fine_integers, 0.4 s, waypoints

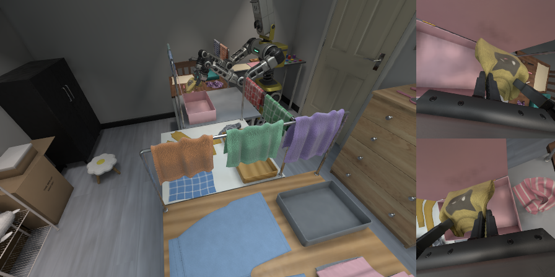R 638 -34 1032, 43 20 -88, -1 -97 -22, 5. L 638 74 1030, 43 -35 -83, 0 -92 39, 5. Base. Camera 799 1456 1583, -12 -76 -64, -98 20 -6
63769,-3351,103151,-28510,837,-6466,543,63767,7422,102978,26783,1198,6133,499,0,0,0

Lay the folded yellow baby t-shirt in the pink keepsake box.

63765,-3343,98168,-28516,845,-6484,462,63842,7478,97939,26780,1215,6151,451,-4,0,0
